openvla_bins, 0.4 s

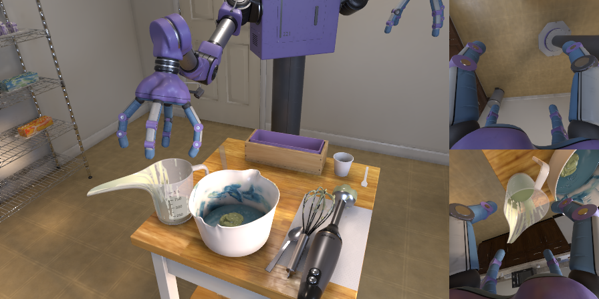R -164 -9 844, -13 98 15, -3 15 -99, 151, tips 0 -85 179, 85 0 179, 0 85 179, -85 0 179. L 721 -469 1287, 4 86 51, -98 14 -16, 195, tips 0 110 179, 110 0 179, 0 -110 179, -110 0 179. Camera 626, -4 -86 -51

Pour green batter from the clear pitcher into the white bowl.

138 142 135 147 138 114 196 128 128 128 128 128 128 128 128 128 128 128 128 128 128 128 128 128 128 255 128 128 128 128 128 128 128 128 128 128 128 128
